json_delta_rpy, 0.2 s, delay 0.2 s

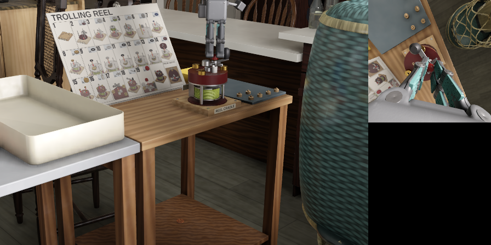R 564 -92 172, 1 0 -100, -66 75 -1, 17. Camera -363 1101 473, 62 -71 -33, -75 -66 1

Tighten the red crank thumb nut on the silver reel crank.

{"arm": {"position": {"x": 0.2, "y": 0.2, "z": 0.0}, "rotation": {"roll": -0.1, "pitch": 0.1, "yaw": -22.4}, "grip": 0.11}}
